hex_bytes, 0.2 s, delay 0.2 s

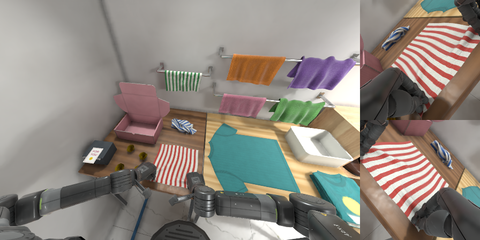R 51 662 227, 0 100 2, -12 -2 99, 0, tips 14 50 123, 22 49 125, 4 47 125, -12 47 122, -28 49 109. L -146 662 271, 2 100 3, -50 3 -87, 0, tips 13 -55 121, 22 -49 125, 5 -40 121, -12 -47 122, -28 -49 109. Base. Head 8 42. Camera 1436, 0 68 73, 100 0 0

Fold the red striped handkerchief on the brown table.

7FC8137917FF7F981CFFF8008008008008008008008008008008008008008008007FC7EC792800800800FEA800800800800800800800800800800800800800800800800800800800800
